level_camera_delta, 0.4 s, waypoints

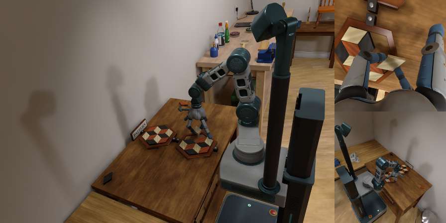R 39 906 1158, -7 100 -3, 85 7 53, 39, tips 0 -28 158, 118 0 143, 0 30 158, -118 0 143. Base. Camera 968, -9 54 84, 99 16 0

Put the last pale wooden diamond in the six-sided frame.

R482510466498500502486t500504499i500500500m500493498r500500500 B500500500
